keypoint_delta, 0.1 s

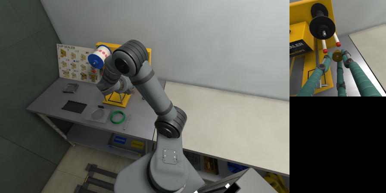R -66 580 639, 35 59 72, 89 -45 -6, 35. Base. Head -31 48. Camera 807, 0 75 66, 100 0 0

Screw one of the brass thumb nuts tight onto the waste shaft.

R495497491534456518470484522 B500500500
